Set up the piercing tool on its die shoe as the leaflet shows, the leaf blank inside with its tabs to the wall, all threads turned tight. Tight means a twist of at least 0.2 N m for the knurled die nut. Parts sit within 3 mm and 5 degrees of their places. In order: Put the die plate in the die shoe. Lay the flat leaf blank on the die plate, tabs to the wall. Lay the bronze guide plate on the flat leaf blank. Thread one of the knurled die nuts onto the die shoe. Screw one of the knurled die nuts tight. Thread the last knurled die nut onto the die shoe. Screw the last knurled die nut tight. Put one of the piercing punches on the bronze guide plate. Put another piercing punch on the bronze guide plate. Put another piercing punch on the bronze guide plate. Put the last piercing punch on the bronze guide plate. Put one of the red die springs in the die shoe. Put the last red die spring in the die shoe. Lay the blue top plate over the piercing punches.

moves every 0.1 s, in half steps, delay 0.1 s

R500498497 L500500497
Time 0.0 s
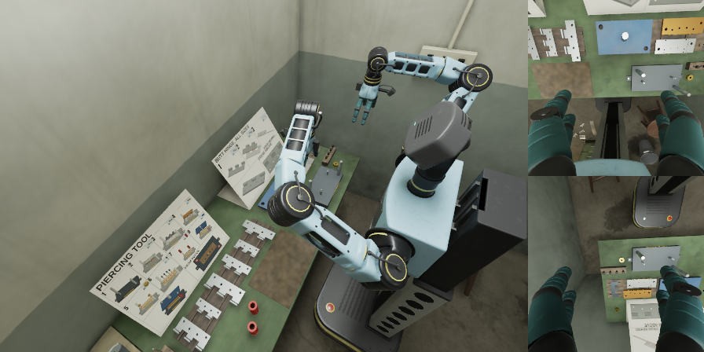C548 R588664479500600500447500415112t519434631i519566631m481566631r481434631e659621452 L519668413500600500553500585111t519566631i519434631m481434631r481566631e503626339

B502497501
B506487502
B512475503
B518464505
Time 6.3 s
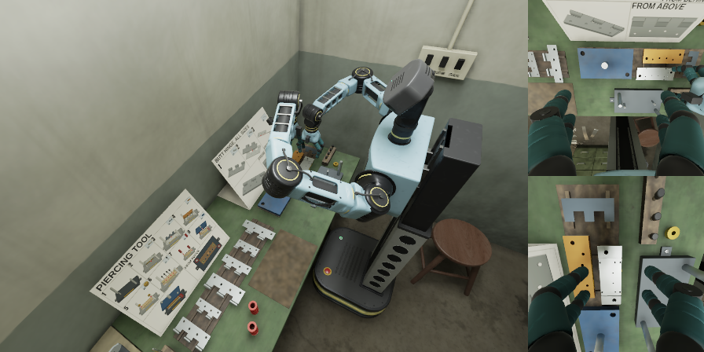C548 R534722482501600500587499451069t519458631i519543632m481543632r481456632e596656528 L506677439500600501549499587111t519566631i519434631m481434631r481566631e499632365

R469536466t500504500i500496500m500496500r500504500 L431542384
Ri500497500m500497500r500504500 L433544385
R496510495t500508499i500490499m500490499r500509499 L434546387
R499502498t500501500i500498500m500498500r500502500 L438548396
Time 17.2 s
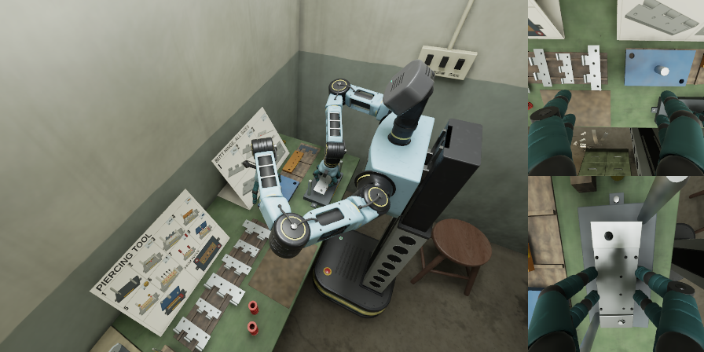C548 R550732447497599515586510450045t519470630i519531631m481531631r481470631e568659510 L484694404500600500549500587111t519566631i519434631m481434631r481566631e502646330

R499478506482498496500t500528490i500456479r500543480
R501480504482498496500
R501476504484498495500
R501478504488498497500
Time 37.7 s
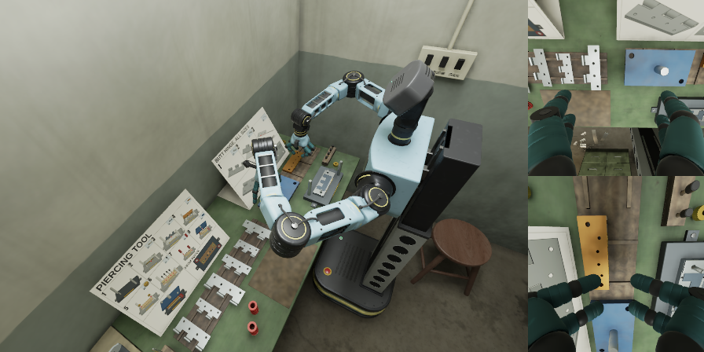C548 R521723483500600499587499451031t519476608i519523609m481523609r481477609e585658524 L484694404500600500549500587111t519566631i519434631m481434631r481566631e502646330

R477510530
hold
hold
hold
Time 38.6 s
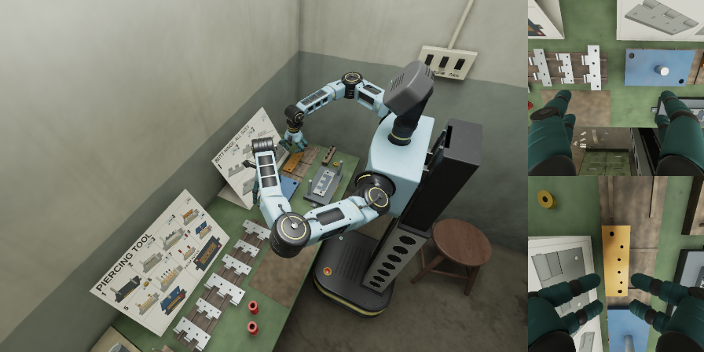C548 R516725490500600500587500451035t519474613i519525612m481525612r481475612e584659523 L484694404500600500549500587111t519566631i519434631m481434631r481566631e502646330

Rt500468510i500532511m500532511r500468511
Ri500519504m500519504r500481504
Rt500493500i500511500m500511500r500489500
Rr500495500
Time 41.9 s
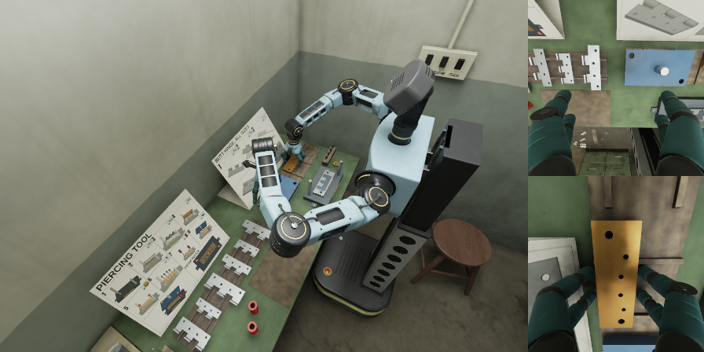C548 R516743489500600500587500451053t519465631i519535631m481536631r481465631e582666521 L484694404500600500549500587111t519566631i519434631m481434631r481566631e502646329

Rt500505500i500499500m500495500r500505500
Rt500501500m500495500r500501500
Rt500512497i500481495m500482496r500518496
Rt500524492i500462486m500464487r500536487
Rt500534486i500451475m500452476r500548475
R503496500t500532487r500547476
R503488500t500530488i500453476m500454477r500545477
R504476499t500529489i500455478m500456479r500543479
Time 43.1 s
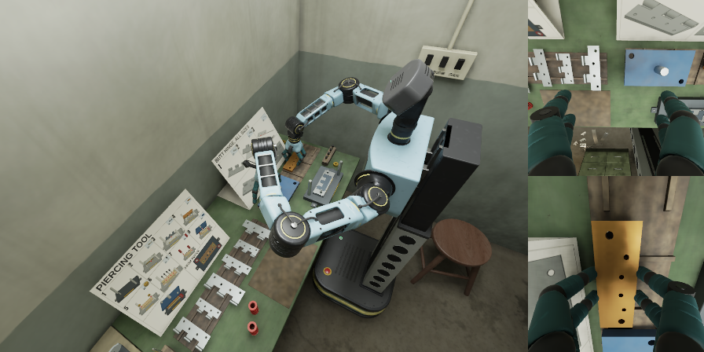C548 R517739489500600500587500451045t519470630i519532631m481531631r481470631e583664522 L484694404500600500549500587111t519566631i519434631m481434631r481566631e502646329

R580458449
R575470453499500498500
R558478463
R544484472
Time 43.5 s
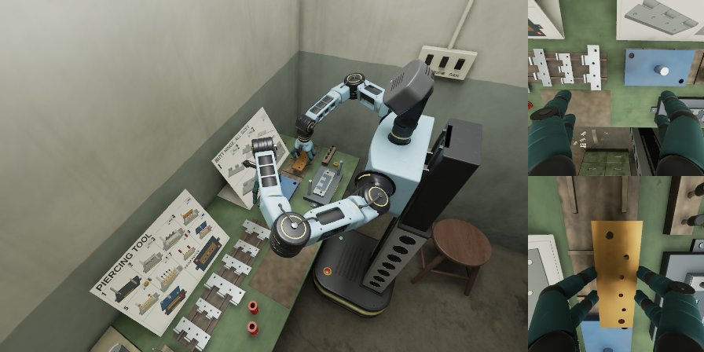C548 R529732481499600500587501451045t519470630i519532631m481531631r481470631e589661526 L484694404500600500549500587111t519566631i519434631m481434631r481566631e502646329

R545484470
R554482462e509490506
R569476442e507488502
R578470428e497488500
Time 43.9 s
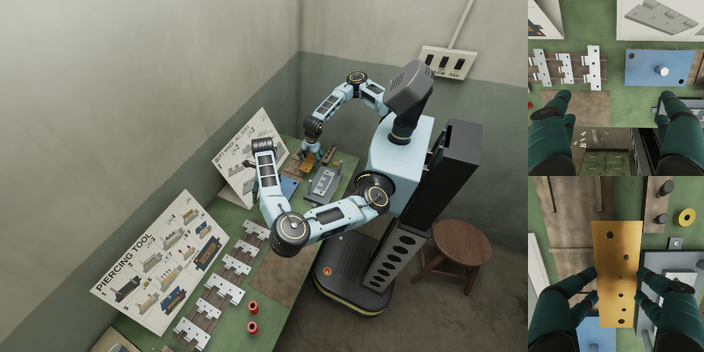C548 R536730476500600500587500451045t519470630i519532631m481531631r481470631e592661527 L484694404500600500549500587111t519566631i519434631m481434631r481566631e502646329

R571464418e484486492
R555464417e466490486
R533470432e463490481 Le498504501
R517476447e463490481 Le498504501
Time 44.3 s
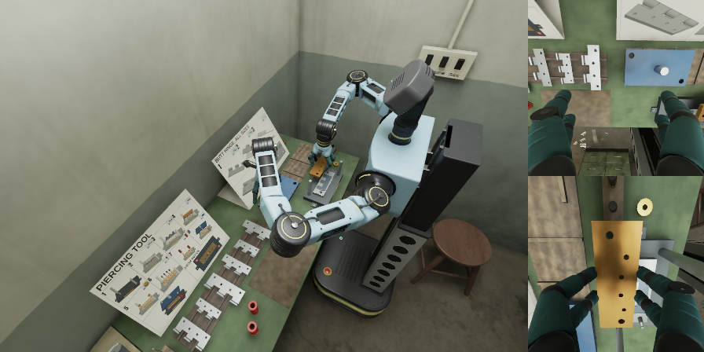C548 R548726464499600500587500451045t519470630i519532631m481531631r481470631e590659526 L485694404500600500549500587111t519566631i519434631m481434631r481566631e502646329

R509482453e462494476
R504482449e457494473
R503498445e453500471
R502514446
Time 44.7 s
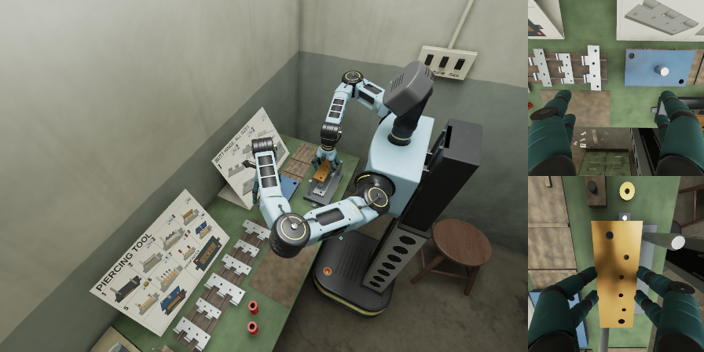C548 R550723455500600500587500451045t519470630i519532631m481531631r481470631e583657522 L484694404500600500549500587111t519566631i519434631m481434631r481566631e502647330

R502528460
R500528477
R501518492
hold
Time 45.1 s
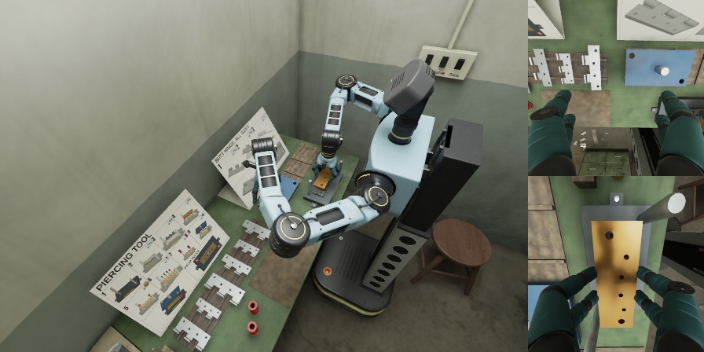C548 R549727448500600500587500451045t519470630i519532631m481531631r481470631e577659518 L484694404500600500549500587111t519566631i519434631m481434631r481566631e502646330

hold
hold
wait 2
R503498500
R503500500501498502500t500526491r500540482
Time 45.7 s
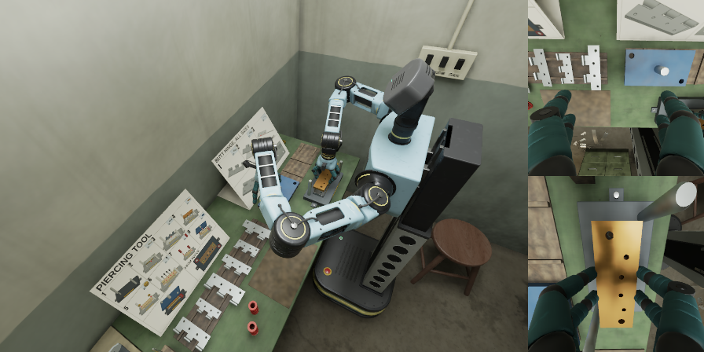C548 R549728447500600500587500451045t519470630i519532631m481531631r481470631e576660518 L484694404500600500549500587111t519566631i519434631m481434631r481566631e502646329

R504504499
R504508499
R503512500
R503516500
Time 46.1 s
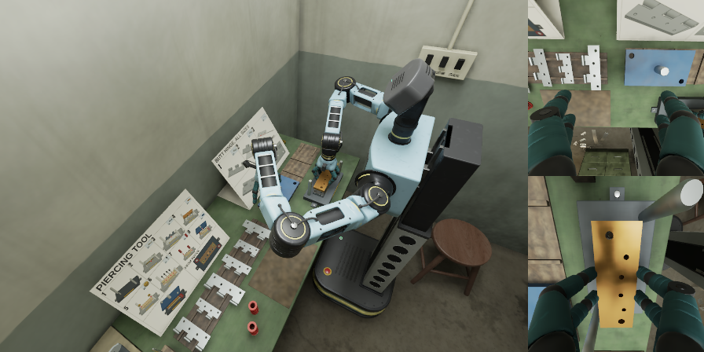C548 R549730447500600500588500452045t519470630i519532631m481531631r481470631e576661517 L484694404500600500549500587111t519566631i519434631m481434631r481566631e502646329

R502516499
R502518499
R502516499
R503516500
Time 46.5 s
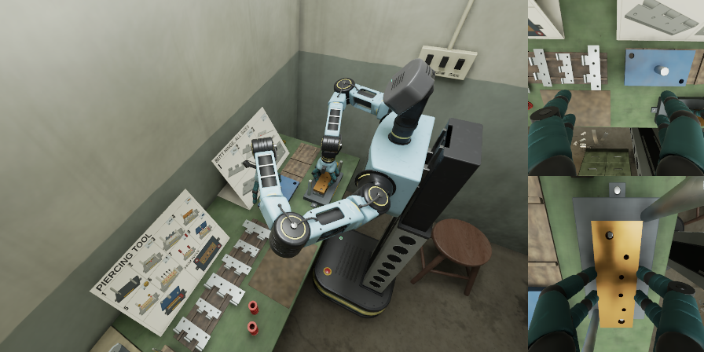C548 R549733447500600500588500452045t519470630i519532631m481531631r481470631e576663517 L484694404500600500549500587111t519566631i519434631m481434631r481566631e502646330

R503510500
hold
hold
hold
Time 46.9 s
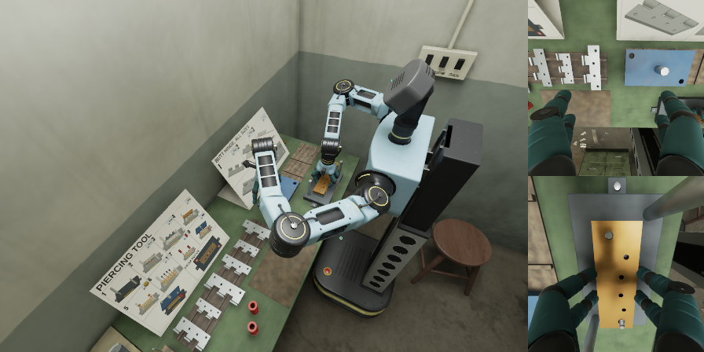C548 R549736447500600500588500452045t519470630i519532631m481531631r481470631e576664517 L484694404500600500549500587111t519566631i519434631m481434631r481566631e502646330

R503500500t500514497i500476494m500477494r500522494
Rt500501500i500501500m500501500r500501500
Rt500498500i500502500m500502500r500498500
Rt500496500i500504500m500504500r500496500
Rt500494500i500506500m500506500r500494500
Rt500493500i500506500m500506500r500493500
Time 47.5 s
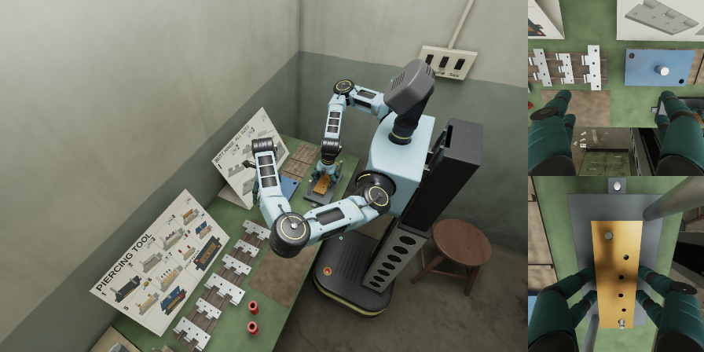C548 R549736447500600500588500452052t519467631i519535631m481534631r481466631e576664517 L484694404500600500549500587111t519566631i519434631m481434631r481566631e502646330

Rt500496500i500503500m500503500r500496500
hold
R502494499i500499500
R502482499
R499468506500496500500
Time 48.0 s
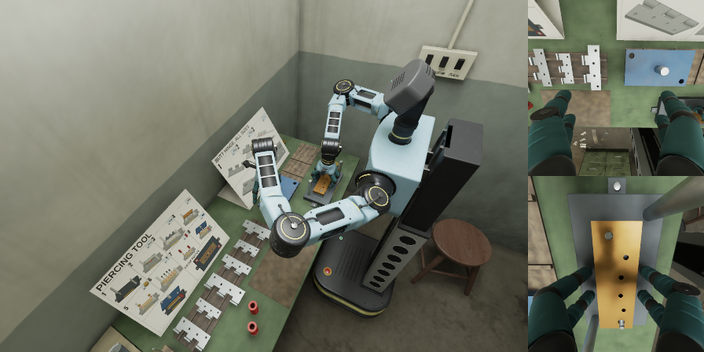C548 R549736447500600500588500452061t519462631i519539631m481538631r481462631e576664517 L484694404500600500549500587111t519566631i519434631m481434631r481566631e502646330

R495456516500490500500
R486456538500474500500t500512500i500488500m500488500r500512500
R473464566500452500500
R460476593500434500500t500503500i500495500m500495500r500505500
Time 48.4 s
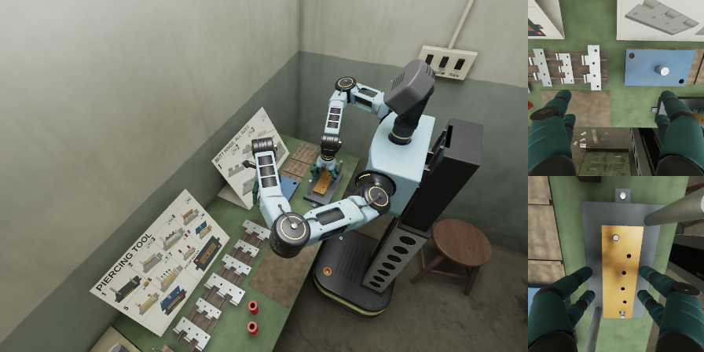C548 R548730450500600500590500457057t519464631i519537631m481537631r481463631e578661519 L484694404500600500549500587111t519566631i519434631m481434631r481566631e502646330

R452484612500420500500t500513497i500479495m500479495r500521495
R448488620500414500500t500505500i500492499m500492499r500508499
R446492624501410502500t500517496i500475492m500476492r500524492
R448492626501410502500t500496502i500506502m500506502r500494502
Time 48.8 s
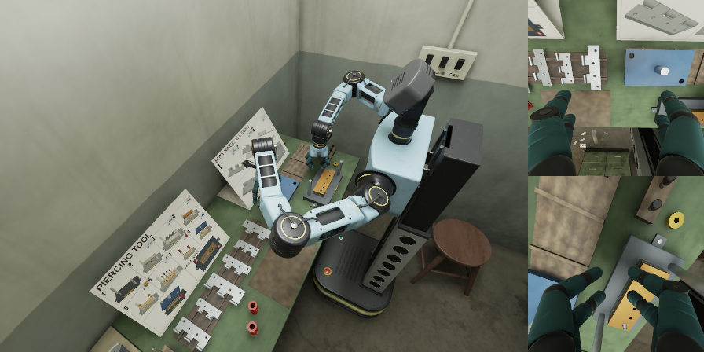C548 R541727466500600499600500497026t519477629i519520629m481520629r481480629e588658525 L484694404500600500549500587111t519566631i519434631m481434631r481566631e502646330

R448494626501410502500
R446494627501410502500
R445494625501408502500
R445494625502408503500t500499500e503494500
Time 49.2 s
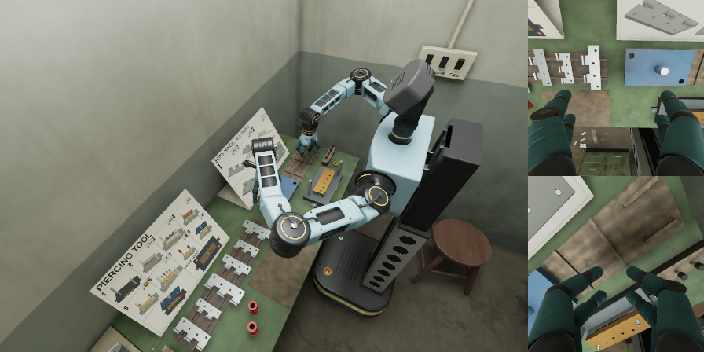C548 R532726487500600499588500547032t519475631i519523631m481523631r481477631e595658528 L484694404500600500549500587111t519566631i519434631m481434631r481566631e502646329

R446494624502408503500
R446494624502410503500r500499500
R445494625502410503500
R448498620504414502500
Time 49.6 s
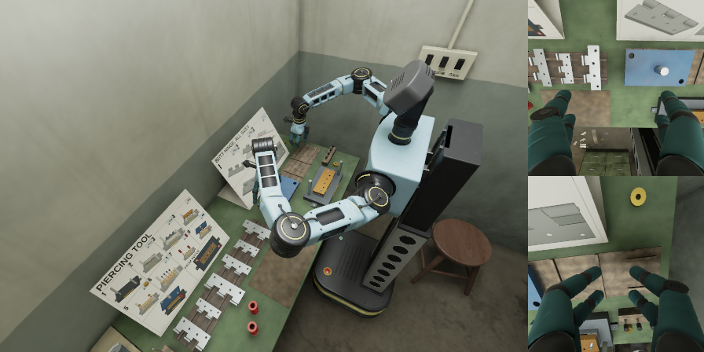C548 R522725508500600499553501585036t519474631i519525631m481525631r481475631e595657528 L484694404500600500549500587111t519566631i519434631m481434631r481566631e502646329

R454506608504422502500
R465512582503438500500
R477516555503458500500
R487516530501476502500
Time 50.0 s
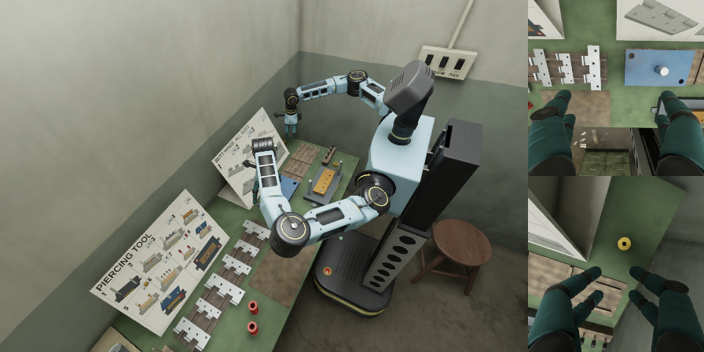C548 R514725527500600499510501599036t519474631i519525631m481526631r481474631e590659526 L484694404500600500549500587111t519566631i519434631m481434631r481566631e502646330

hold
hold
R500500500503498500500
R502500499
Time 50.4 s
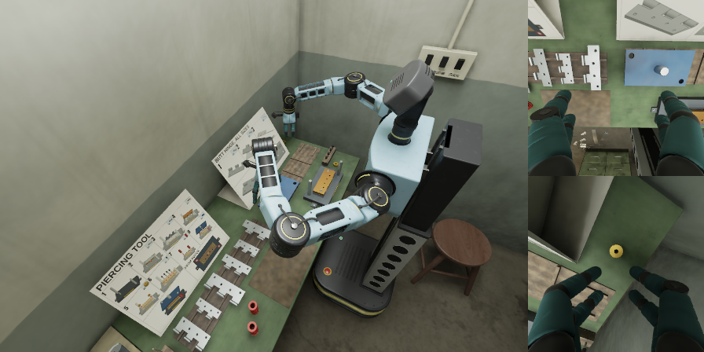C548 R512728530500600499500501600036t519474631i519525631m481526631r481474631e588660525 L484694404500600500549500587111t519566631i519434631m481434631r481566631e502646329

hold
R502502499
R499510498
R494524499
